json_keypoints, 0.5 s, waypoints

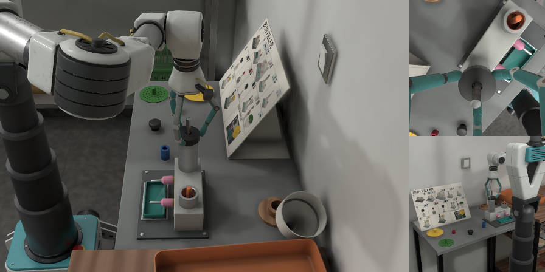R 457 -149 149, 3 3 -100, -100 -4 -3, 52, tips 0 -32 198, 29 16 199, -27 17 199. Camera 397 -1047 897, 9 76 -64, 100 -9 3
{"arm": {"points": [454.0, -152.4, 268.5, 493.6, -147.9, 149.6, 421.2, -150.9, 147.5], "thumb": [0.0, -32.2, 198.4], "index": [29.4, 16.3, 198.9], "middle": [-27.2, 16.9, 199.0]}}

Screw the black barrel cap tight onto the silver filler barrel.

{"arm": {"points": [453.9, -152.2, 267.4, 466.8, -176.3, 147.1, 446.2, -122.8, 147.8], "thumb": [0.0, -17.8, 195.2], "index": [4.3, 6.3, 191.9], "middle": [-5.3, 5.4, 192.9]}}
